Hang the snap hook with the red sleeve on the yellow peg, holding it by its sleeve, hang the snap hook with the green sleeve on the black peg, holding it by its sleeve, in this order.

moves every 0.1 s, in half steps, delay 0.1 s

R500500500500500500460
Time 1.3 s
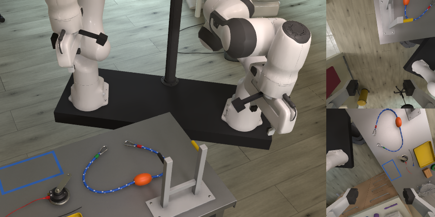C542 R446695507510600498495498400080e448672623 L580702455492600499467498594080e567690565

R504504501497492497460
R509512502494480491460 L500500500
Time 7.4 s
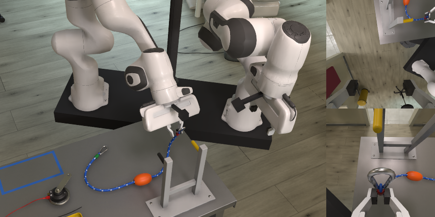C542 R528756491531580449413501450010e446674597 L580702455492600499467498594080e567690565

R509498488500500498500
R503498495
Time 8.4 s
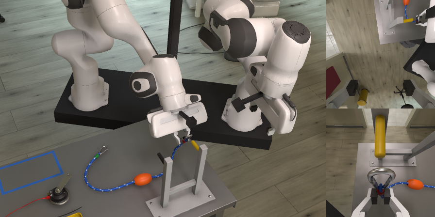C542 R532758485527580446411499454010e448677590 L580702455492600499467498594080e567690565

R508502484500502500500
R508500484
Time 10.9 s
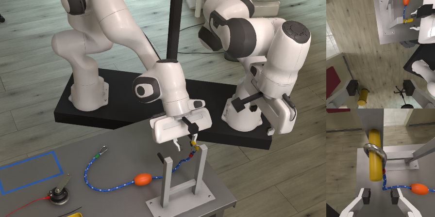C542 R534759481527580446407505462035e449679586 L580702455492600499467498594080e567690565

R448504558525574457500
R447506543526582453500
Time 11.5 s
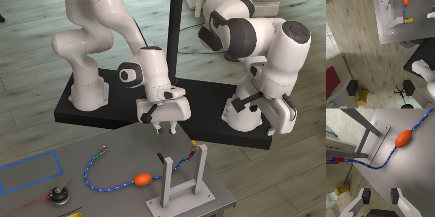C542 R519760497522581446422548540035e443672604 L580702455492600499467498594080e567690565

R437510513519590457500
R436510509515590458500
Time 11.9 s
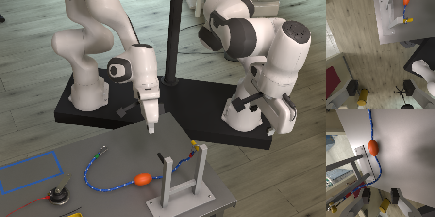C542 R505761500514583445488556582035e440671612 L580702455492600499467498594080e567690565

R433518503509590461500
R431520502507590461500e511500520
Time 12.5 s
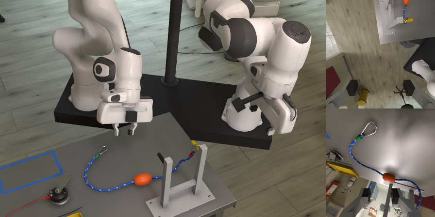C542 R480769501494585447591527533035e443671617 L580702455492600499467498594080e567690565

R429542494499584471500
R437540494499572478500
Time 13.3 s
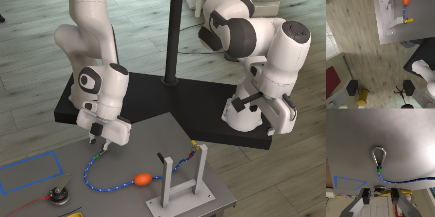C542 R459782499476588458587500450035e442671609 L580702455492600499467498594080e567690565

hold
R498510499
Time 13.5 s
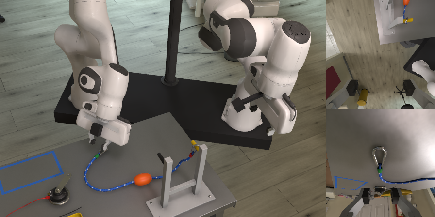C542 R459782499476588458587500450035e442671609 L580702455492600499467498594080e567690565

R493524496500502500500
R490536492
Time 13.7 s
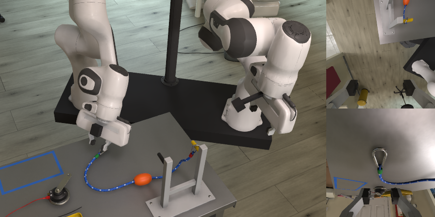C542 R459783499476588459587500450035e442671608 L580702455492600499467498594080e567690565

R490540492
R492538494
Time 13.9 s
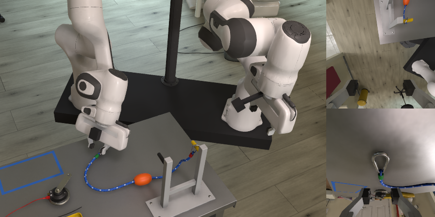C542 R458788498475588459586500449035e440672603 L580702455492600499467498594080e567690565

R494530493500500498464
R497520495
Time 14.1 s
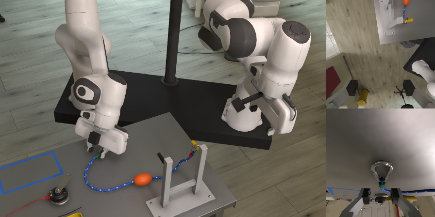C542 R457792497475588459586500449035e437673598 L580702455492600499467498594080e567690565

R498514499
hold
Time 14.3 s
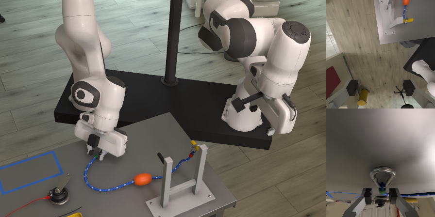C542 R456794497476588459586500449019e435674595 L580702455492600499467498594080e567690565

hold
hold
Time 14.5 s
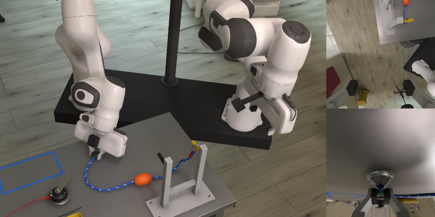C542 R456794497476588458586500449010e435674595 L580702455492600499467498594080e567690565

R502486500503494503500
R504470499504484507500
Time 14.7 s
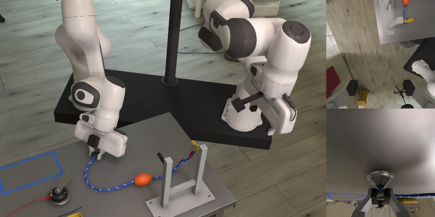C542 R456794497476588459586500449010e435674595 L580702455492600499467498594080e567690565

R510452498505462513500
R516446496507444521500
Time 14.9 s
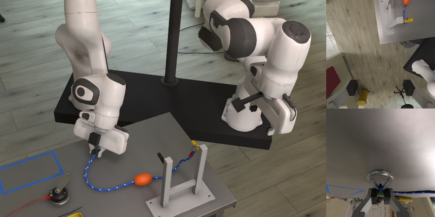C542 R457791497476588459589503455010e436673598 L580702455492600499467498594080e567690565

R521448493508432527500
R525454492509426531500
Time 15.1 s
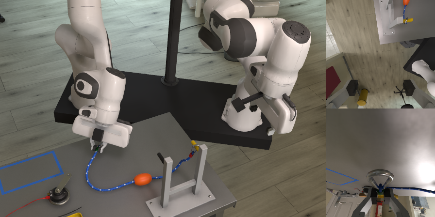C542 R459783496479587456597514482010e439672603 L580702455492600499467498594080e567690565

R527460494507422531500
R530466495505420532500
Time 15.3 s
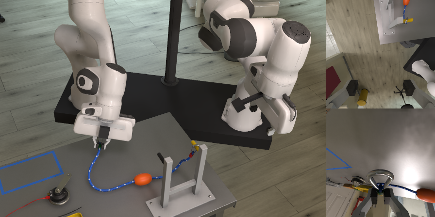C542 R461780495482587454597523505010e441671607 L580702455492600499467498594080e567690565

R529470493504418534500
R531474491502418534500
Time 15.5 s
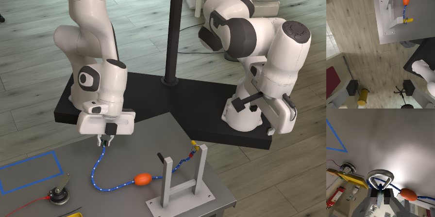C542 R465775494487586451583537542010e441671609 L580702455492600499467498594080e567690565

R531476491502418534500
R531478493500418537500
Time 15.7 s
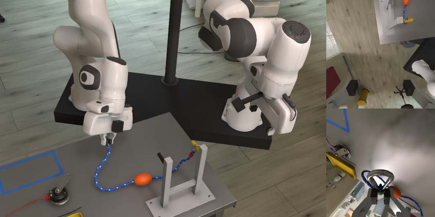C542 R469772493492585448559546566010e441671610 L580702455492600499467498594080e567690565

R533478492499420537500
R535480492496420536500
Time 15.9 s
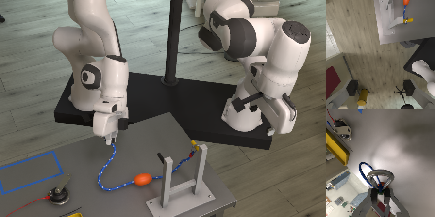C542 R471770493496585447536551578010e440671610 L580702455492600499467498594080e567690565

R533482490496422536500
R533484492494424536500
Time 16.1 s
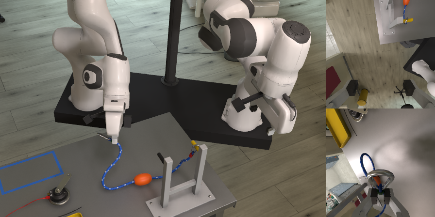C542 R475768492500584446502554584010e439671610 L580702455492600499467498594080e567690565

R535484492492424535500
R535484492492426535500
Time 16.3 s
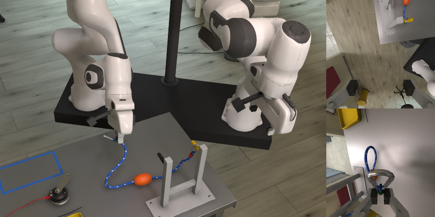C542 R480766491506583445462553576010e439671609 L580702455492600499467498594080e567690565

R533484490490428535500
R534486488488428536500
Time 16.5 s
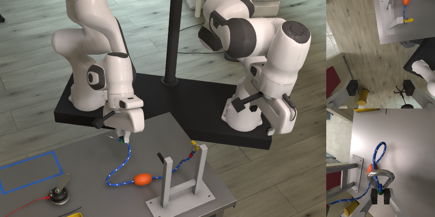C542 R484764489511583445435548559010e439671608 L580702455492600499467498594080e567690565

R536488485487430534500
R537486483487430534500
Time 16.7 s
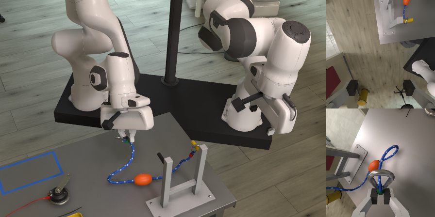C542 R488763488515582445415539536010e439671606 L580702455492600499467498594080e567690565

R541486480485432534500
R542486476484432535500
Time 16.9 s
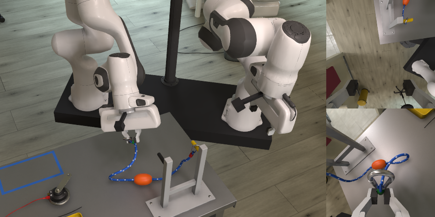C542 R491761486518582445406531516010e439672604 L580702455492600499467498594080e567690565

R544486469483436531500
R544488461484444526500
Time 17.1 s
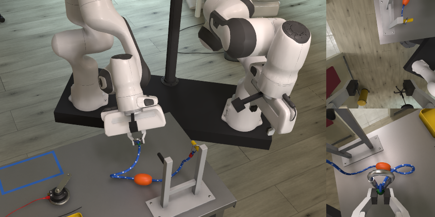C542 R497760483523581446403515482010e440672602 L580702455492600499467498594080e567690565

R537492458488462519500
R530492460495480512500
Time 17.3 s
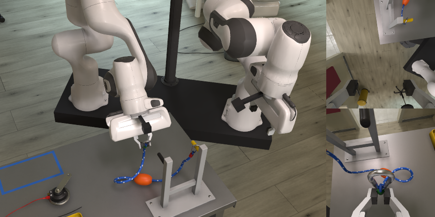C542 R502758478526580446408504462010e442673598 L580702455492600499467498594080e567690565

R518494473497490505500
R509498486
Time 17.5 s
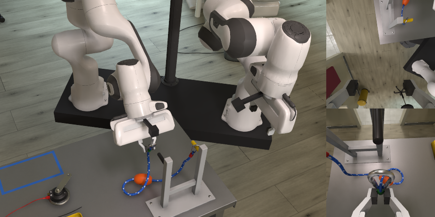C542 R505758474526581447410501457010e444675594 L580702455492600499467498594080e567690565

hold
R500500498
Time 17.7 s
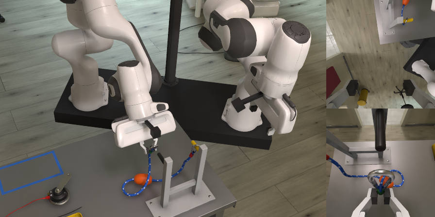C542 R505758473527580447410501456010e444675592 L580702455492600499467498594080e567690565

hold
hold
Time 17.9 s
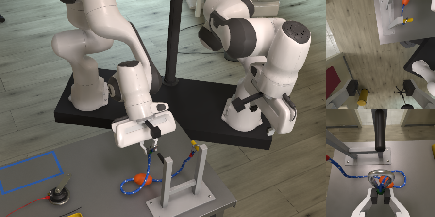C542 R505758473527580447410501456010e445675592 L580702455492600499467498594080e567690565

hold
R500498500500498500500
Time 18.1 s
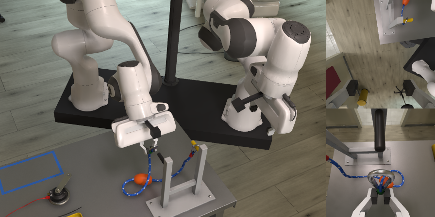C542 R505758473527580447410501456010e445675592 L580702455492600499467498594080e567690565

hold
hold
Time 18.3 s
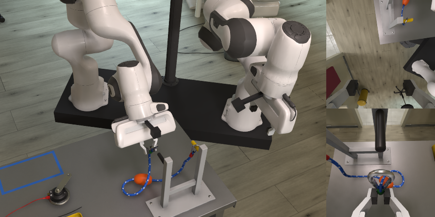C542 R505757473527580447411501455010e445675592 L580702455492600499467498594080e567690565

hold
R500500500
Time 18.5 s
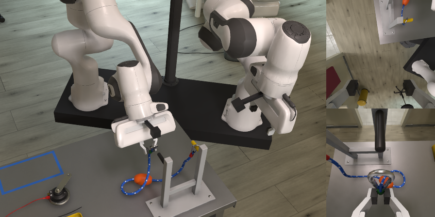C542 R505757473527580447411501455010e444675592 L580702455492600499467498594080e567690565

hold
hold
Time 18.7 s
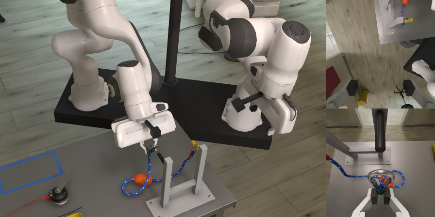C542 R505757473527580447411501455010e444675592 L580702455492600499467498594080e567690565

hold
R504502491500498502500
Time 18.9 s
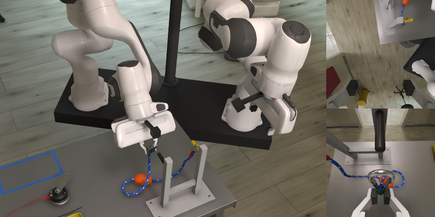C542 R505757473527580447411501455010e444675592 L580702455492600499467498594080e567690565

R510502481499494502500
R511502479
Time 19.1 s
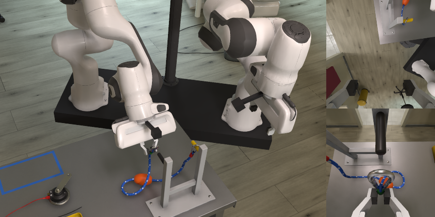C542 R506758471527580447411500454010e445676591 L580702455492600499467498594080e567690565

R510500481
R510498483
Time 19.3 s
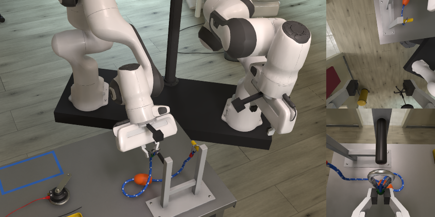C542 R507758469528580447412499453010e445677589 L580702455492600499467498594080e567690565

R510500483
R509498486
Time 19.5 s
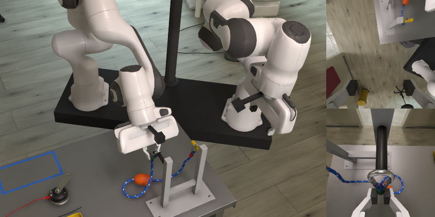C542 R508758467528580447412499453010e446677588 L580702455492600499467498594080e567690565

R508500484
R509500479
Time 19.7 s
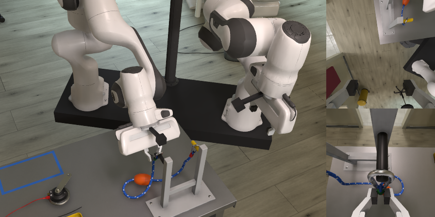C542 R509758466528580447412499453010e447678586 L580702455492600499467498594080e567690565

R511502479
R510504483
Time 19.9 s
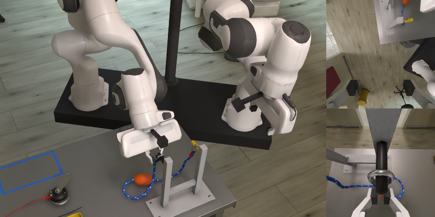C542 R510758463528580447412499453010e447679584 L580702455492600499467498594080e567690565

R507502488
R504502493
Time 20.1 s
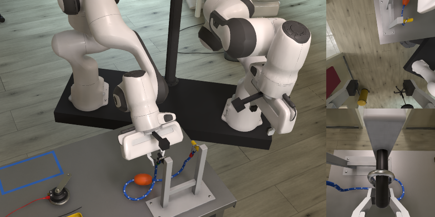C542 R511758461528580447412500453010e448680582 L580702455492600499467498594080e567690565

hold
hold
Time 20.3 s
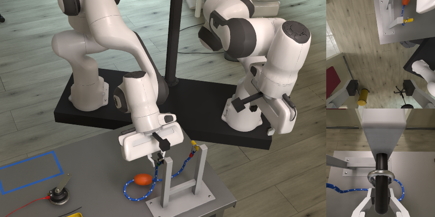C542 R512758460528580447412500453010e448681582 L580702455492600499467498594080e567690565

R500502500
R500502500500500500526
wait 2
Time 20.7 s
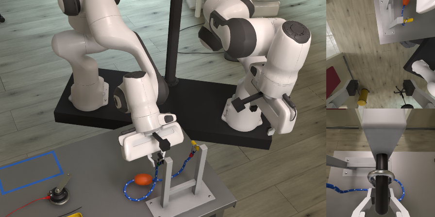C542 R512758460528580447412500453010e448681582 L580702455492600499467498594080e567690565

hold
hold
